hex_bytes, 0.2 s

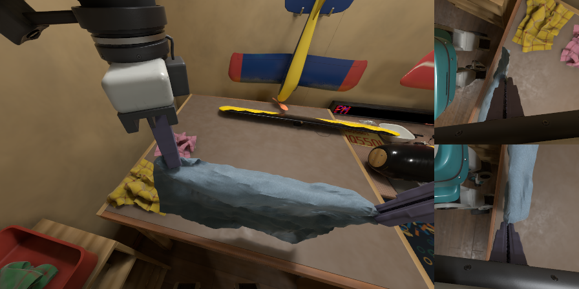R 275 248 85, -23 97 5, 23 0 97, 2. L -80 205 168, 0 100 0, -32 0 95, 2. Base. Head 0 45. Camera 1307, 0 71 71, 100 0 0

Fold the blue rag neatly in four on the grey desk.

800800800800800800FFF800800800800800800FFF800800800800800
